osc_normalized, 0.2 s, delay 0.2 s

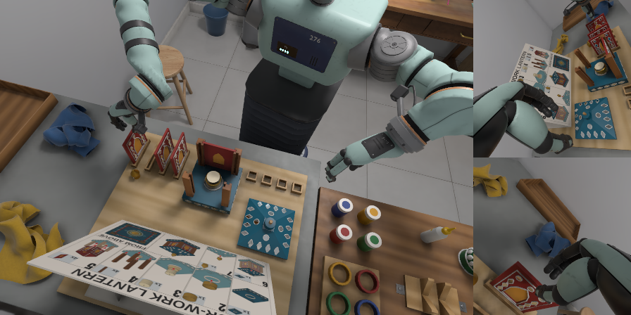R 573 -292 953, 0 -3 -100, 26 -97 3, 19, tips 12 23 105, 17 55 105, 4 56 106. L 484 234 1104, 0 0 -100, -77 64 0, 39, tips 12 -14 105, 18 -65 106, 3 -65 106. Base. Camera 807 140 1543, -46 -20 -87, -50 86 7

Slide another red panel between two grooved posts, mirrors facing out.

[-0.002, -0.003, -0.042, 0.000, 0.000, 0.000, 0.55, 0.000, 0.013, 0.000, 0.000, -0.010, 0.000, 0.000, -0.013, 0.000, 0.000, 0.000, 0.000, 0.000, 0.000, 0.000, 0.03, 0.000, 0.000, 0.000, 0.000, 0.000, 0.000, 0.000, 0.000, 0.000, 0.000, 0.000, 0.000]
